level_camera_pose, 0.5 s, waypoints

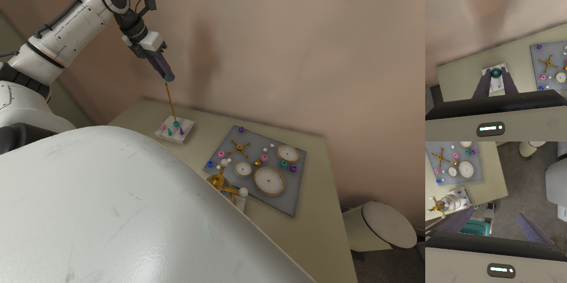R 308 91 -24, 0 100 0, 71 0 -70, 128. L -182 257 580, 22 90 38, 87 -1 -49, 30. Base. Head 45 49. Camera 565, 0 75 66, 100 0 0
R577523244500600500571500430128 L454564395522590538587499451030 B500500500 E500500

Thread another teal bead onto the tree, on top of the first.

L451565396522590538587500451023 E498499
